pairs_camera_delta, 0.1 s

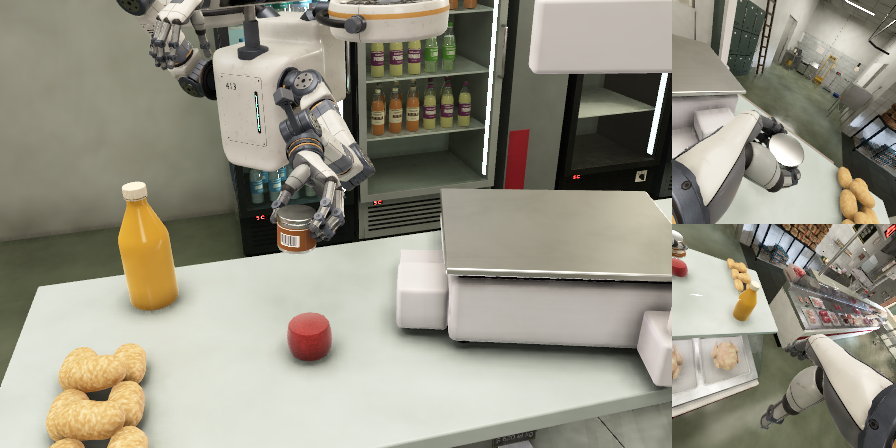R -311 -351 1320, 4 90 44, -53 39 -75, 96, tips 15 -12 123, 21 106 124, 4 106 125, -13 107 122, -28 104 102. L -62 -6 951, -44 76 -47, -86 -20 48, 55, tips 16 -15 124, 21 -88 127, 4 -82 126, -13 -82 122, -28 -84 109. Camera 603, -4 -90 -44

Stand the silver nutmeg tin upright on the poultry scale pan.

R: position x=+0 y=+0 z=+0 rotation rx=+0.0 ry=+0.0 rz=+0.1 | L: position x=+45 y=-28 z=-1 rotation rx=-0.2 ry=-4.5 rz=-2.2 grip=-15 thumb thumb_x=-3 thumb_y=-17 thumb_z=-3 index index_x=+0 index_y=+0 index_z=+0 middle middle_x=+1 middle_y=+16 middle_z=-4 ring ring_x=+0 ring_y=+2 ring_z=+0 little little_x=+0 little_y=+0 little_z=+0
